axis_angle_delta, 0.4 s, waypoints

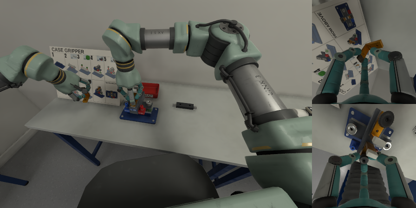R 474 37 160, 0 0 -100, -43 -90 0, 23, tips 0 -20 146, 17 10 146, -17 10 146. L 583 278 147, 52 -5 -85, -85 8 -53, 24, tips 0 26 147, 16 -7 148, -16 -7 148. Base. Camera 106 -10 504, 68 -10 -72, -15 -99 0

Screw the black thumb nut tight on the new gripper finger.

right position: 0.0 0.0 0.0; rotation: -0.02 0.02 1.00 3.0; gripper: 2.1; thumb: 0.0 0.2 0.1; index: -0.2 -0.1 0.1; middle: 0.2 -0.2 0.1
left position: 0.0 0.0 0.0; gripper: 1.0; thumb: 0.0 0.0 0.0; index: -0.8 0.1 -0.3; middle: 0.8 0.1 -0.3
base: 0.0 0.0 0.0
